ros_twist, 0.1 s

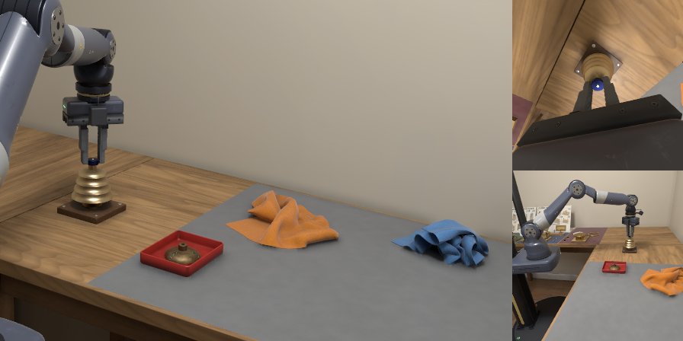R 684 72 918, 0 0 -100, 62 -78 0, 22. Base. Camera -688 -541 1403, 93 19 -31, 22 -97 8

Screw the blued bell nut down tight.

twist: {linear: {x: 0.000, y: 0.000, z: 0.000}, angular: {x: 0.00, y: 0.00, z: -0.03}}
gripper: {position: 0.059}
cmd_vel: {linear: {x: 0.000, y: 0.000}, angular: {z: 0.00}}
